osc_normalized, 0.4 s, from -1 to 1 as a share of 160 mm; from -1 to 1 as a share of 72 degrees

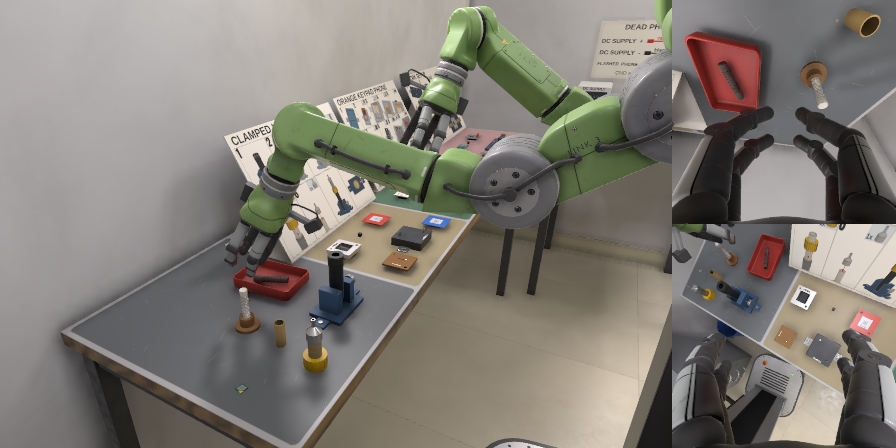R 431 -137 231, 32 33 -89, 35 -91 -21, 126, tips 18 -74 147, 18 74 147, -18 74 147, -18 -74 147. L 657 150 107, 44 4 -90, -8 100 0, 23, tips 19 20 147, 18 -19 147, -18 -19 147, -18 20 147. Base. Camera 262 742 492, 33 -85 -42, -94 -35 -3

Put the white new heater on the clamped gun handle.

[0.001, 0.002, 0.000, 0.000, 0.000, 0.000, -1.00, 0.000, 0.000, 0.000, 0.000, 0.000, 0.000, 0.000, 0.000, 0.000, 0.000, 0.000, 0.000, 0.003, 0.241, -0.003, -0.008, 0.052, -0.053, 0.63, 0.000, 0.000, 0.000, 0.000, 0.000, 0.000, 0.000, 0.000, 0.000, 0.000, 0.000, 0.000, 0.000, 0.000, 0.000]
